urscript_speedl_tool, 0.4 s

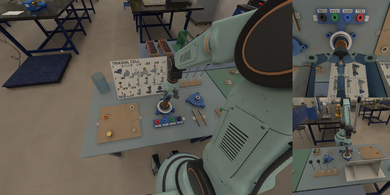R 140 524 375, 0 100 0, -94 0 35, 11, tips 0 -15 131, 12 7 131, -11 6 131. Base. Camera 683, 0 82 57, 100 0 0

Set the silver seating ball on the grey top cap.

speedl(in_tool([0.000, 0.000, 0.005, 0.00, 0.00, 0.00]), a=5)
rq_move(255)
set_thumb([0.000, 0.000, 0.000])
set_index([0.000, 0.000, 0.000])
set_middle([0.000, 0.000, 0.000])
set_base([0.000, 0.000, 0.000])
